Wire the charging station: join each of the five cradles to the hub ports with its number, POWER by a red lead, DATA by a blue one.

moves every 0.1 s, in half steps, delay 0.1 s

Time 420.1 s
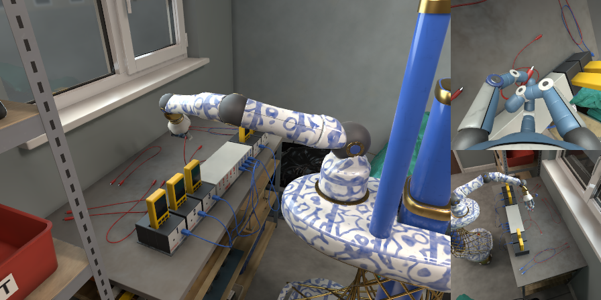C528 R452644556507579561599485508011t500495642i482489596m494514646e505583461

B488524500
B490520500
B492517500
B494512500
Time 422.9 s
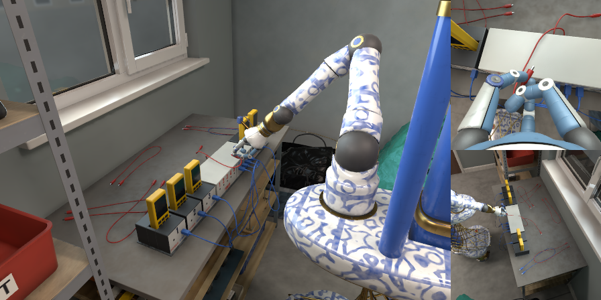C528 R511653520430571513556542571011t500495642i482489596m494514646e612553499

R535560409482472516500
R501564412479470515500
R471560420479468515500
R457548437484472512500
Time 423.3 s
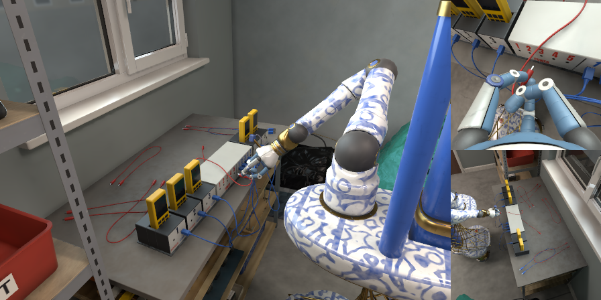C528 R512665501422562488535557574011t500495642i482489596m494514646e624576507

R459534456488480508500
R466522476491488505500
R472514498
R477506510
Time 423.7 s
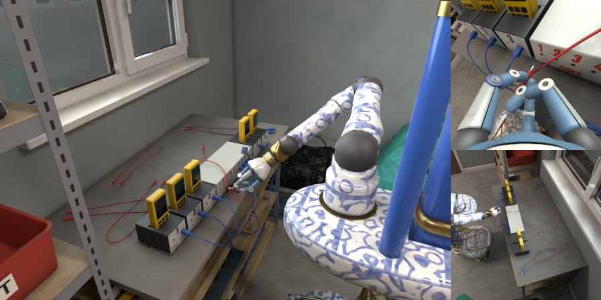C528 R504671495421557477524563573011t500495642i482489596m494514646e618587513

R481502508
R488500505
hold
hold
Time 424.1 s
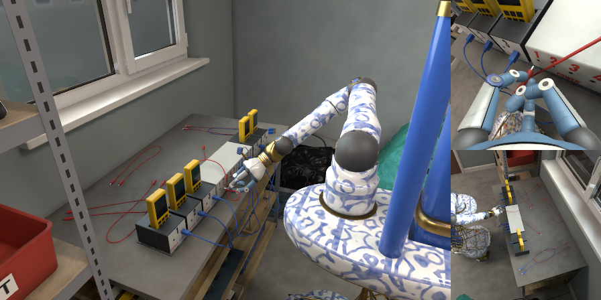C528 R501671496422557477524563573011t500495642i482489596m494514646e615587514

R498500501
R494506502
R490512503500500497500
R488510505
R488504505
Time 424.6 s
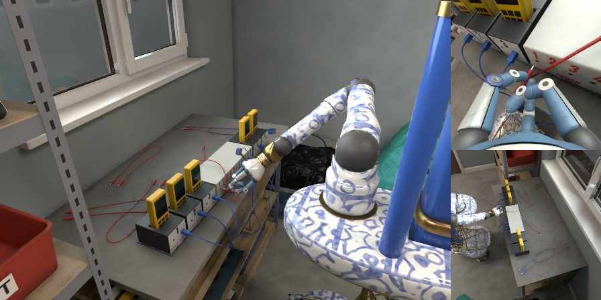C528 R500673497422558477525563574011t500495642i482489596m494514646e613588516

R491500505
hold
R498500501
hold
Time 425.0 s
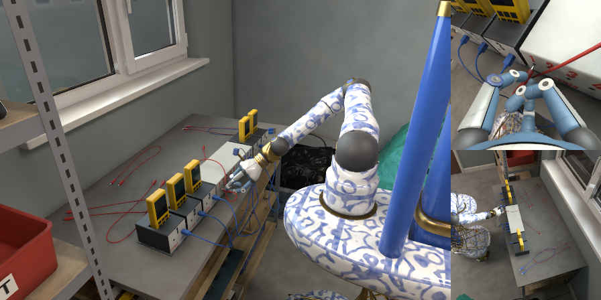C528 R498673497422558477525563574011t500495642i482489596m494514646e611588516

hold
R496500501
R493500501500500503500
R493500501
R494498502
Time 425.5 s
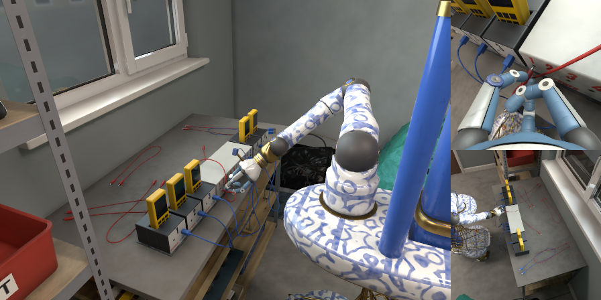C528 R497673498422558477525563573011t500495642i482489596m494514646e611589516

R494498502
R494500502
hold
R497500503
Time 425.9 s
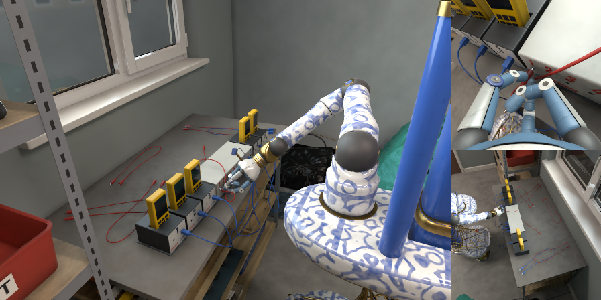C528 R496673498422558477524563573011t500495642i482489596m494514646e611589517

hold
hold
hold
hold
hold
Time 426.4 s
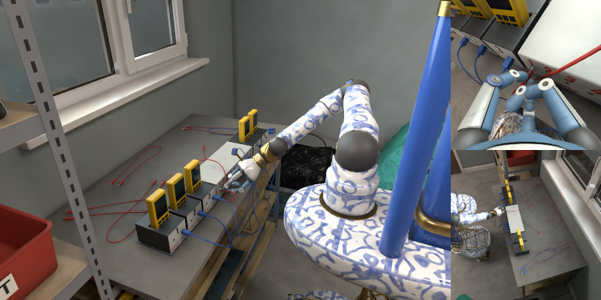C528 R496673498422558477524563573011t500495642i482489596m494514646e611589517

hold
R494500502
R493500504
R492502507500498500500
R492502507501498502500
hold
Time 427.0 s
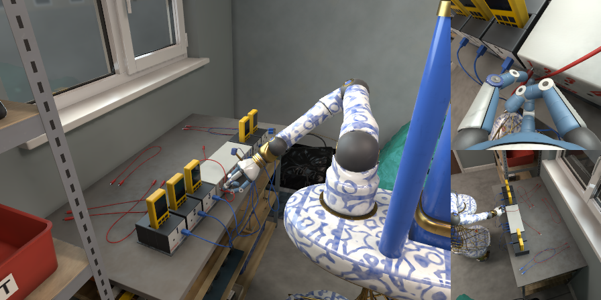C528 R496673499422558476524563574011t500495642i482489596m494513646e610590517

hold
R494500502
hold
hold
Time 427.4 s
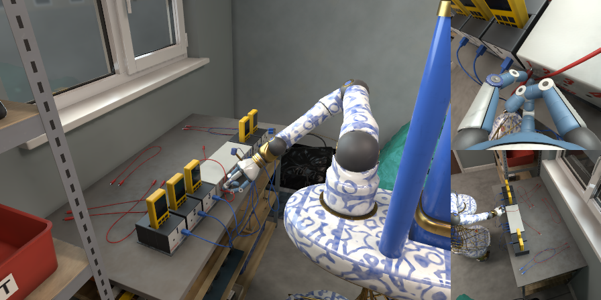C528 R496673499422557476523563574011t500495642i482489596m494513646e610590517

hold
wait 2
R493500504497506497500
R491500505496510493500
R490500506498508494500
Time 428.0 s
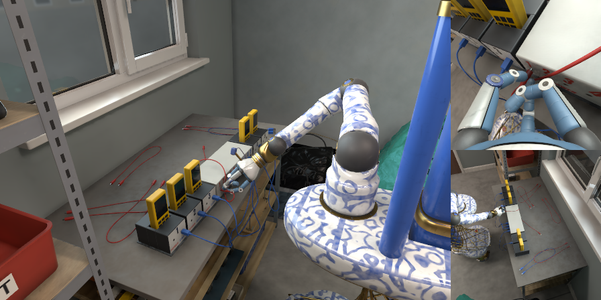C528 R496673499422559477528564572011t500494643i482489596m493513646e608588517

hold
R491502508
hold
hold
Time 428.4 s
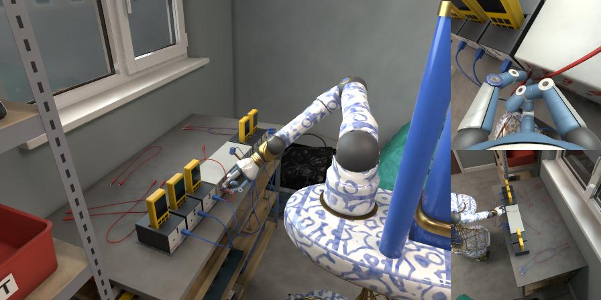C528 R495673499423560478529564571012t500494643i482489596m492512646e608587517

hold
R491502508501500502500
R491504508501498502500
R489504509
R489502509
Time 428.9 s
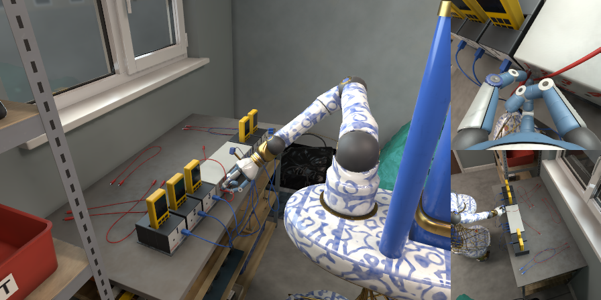C528 R495673500423559477528564572012t500493643i482489596m492512646e607587517

hold
R494502505
hold
hold
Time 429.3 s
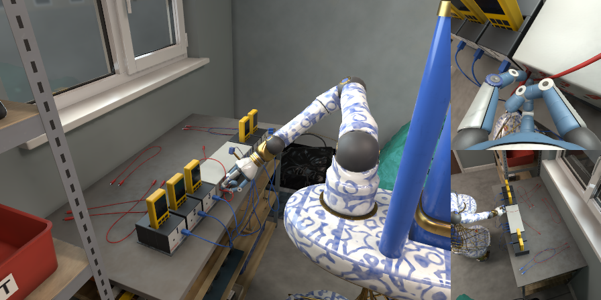C528 R495673500423559477528564572012t500493643i482489596m492512646e607587517

hold
hold
R491502505
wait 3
R495500504
R500500500
hold
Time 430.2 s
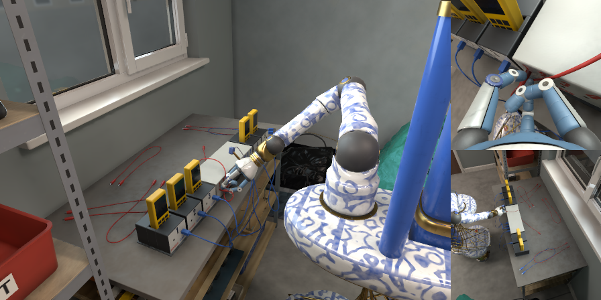C528 R495673500423559477528564572012t500493643i482489596m492512646e607587517

hold
Rt500491500m498499499
Rt500489498m493504500
Rt500487501m489502500
Rt500487500m487500500
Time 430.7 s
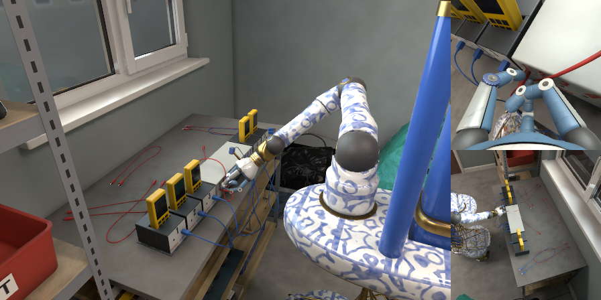C528 R494673500423559478528564572019t500486642i482489596m489513646e607587517

Rt500486500m494498500
Rt500485500m502498500
Rt500484500m505498500
Rt500490500m505497501
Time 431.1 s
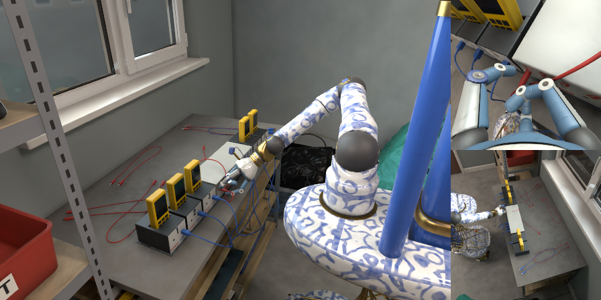C528 R494673500423559478528564572034t500468643i482489596m482512646e607587517

Rm507495500
Rm509493500
Rm510492498
Rm510491496
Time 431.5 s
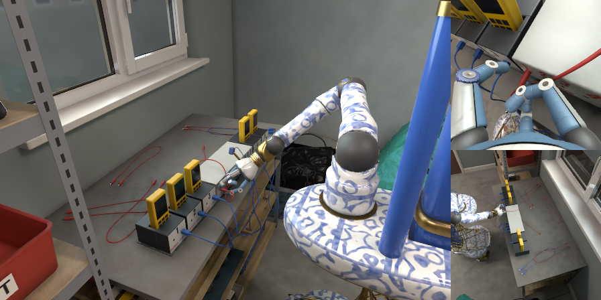C528 R495673500423559478528564572036t500461642i482489596m486511649e607587517

R502496499m508492494
R510490499m502495496
R523480502m498497497
R537470503m495497498
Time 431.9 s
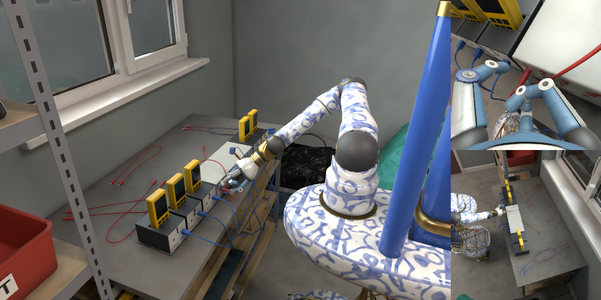C528 R496673500423559478528564572036t500461642i482489596m487511648e610586516

R548462506m495497498
R559454510t500501499m498501499
R570446514m501502500
R572442517t500501499m502502501
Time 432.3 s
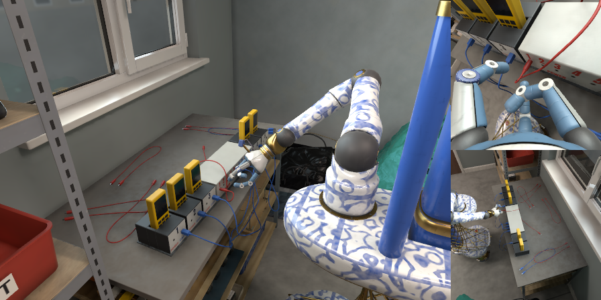C528 R508663502423559478528564572036t500461642i482489596m483507645e622576508

R570444517501498502500t500501500
R557454514t500501500m501500501
R542466512e536480462
R521482509e520494480
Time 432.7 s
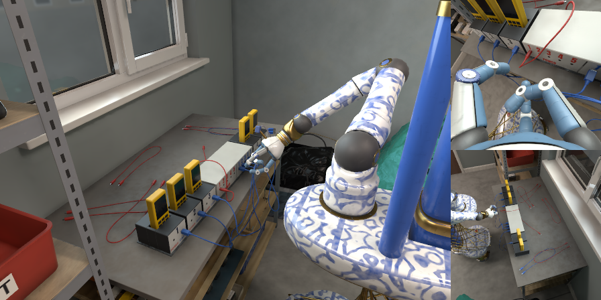C528 R521652505423559478528563572035t500462642i482489596m485509646e633568497

hold
hold
R499500498
R498500501500502500500
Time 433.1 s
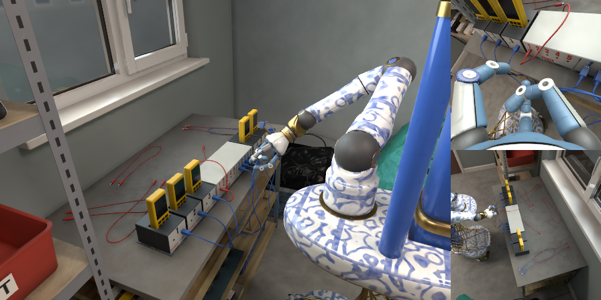C528 R523651505423559478528563572035t500462642i482489596m485509647e634568496

R486498517505508496500
R472496538511516491500
R456496556516526488500
R444498569521534485500
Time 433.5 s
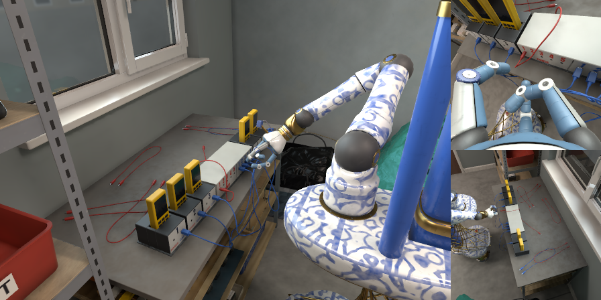C528 R519651511424563487537558573035t500462642i482489596m485509647e626562498

R436498582523540480500
R431498586523542478500
R431500583522542476500
R434500580520540475500
